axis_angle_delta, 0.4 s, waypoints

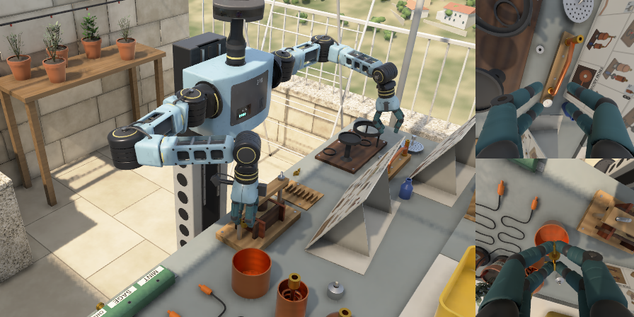R 386 -360 221, 1 0 -100, -41 91 0, 0, tips 18 -7 130, 19 6 131, -19 6 131, -19 -7 130. L 433 475 184, 24 10 -97, 91 32 25, 34, tips 19 25 131, 19 -25 131, -19 -26 131, -19 25 131. Base. Camera 961 -1130 1008, -52 67 -53, 78 63 3

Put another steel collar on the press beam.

right position: -1.5 -4.1 2.0; rotation: -0.46 0.89 0.01 0.6; thumb: 0.0 2.6 -1.8; index: 0.0 -3.9 -3.3; middle: 0.0 -4.0 -3.4; ring: 0.0 3.8 -3.2
left position: -0.3 3.7 -2.4; rotation: -0.23 0.11 0.97 44.9; thumb: 0.0 0.0 0.0; index: 0.0 0.1 0.0; middle: 0.0 0.0 0.0; ring: 0.0 0.0 0.0
base: 0.0 0.0 0.0
